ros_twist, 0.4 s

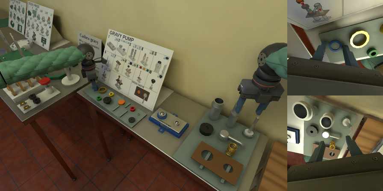R 784 -653 166, 0 0 -100, -1 -100 0, 58. L 1013 48 20, 0 0 -100, -87 -49 0, 47. Base. Camera 310 -368 637, 72 14 -68, 16 -99 -3

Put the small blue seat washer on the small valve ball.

right_twist: {linear: {x: 0.000, y: 0.000, z: 0.000}, angular: {x: 0.00, y: 0.00, z: 0.00}}
right_gripper: {position: 0.058}
left_twist: {linear: {x: -0.001, y: 0.000, z: 0.001}, angular: {x: 0.00, y: 0.00, z: -0.02}}
left_gripper: {position: 0.032}
cmd_vel: {linear: {x: 0.000, y: 0.000}, angular: {z: 0.000}}
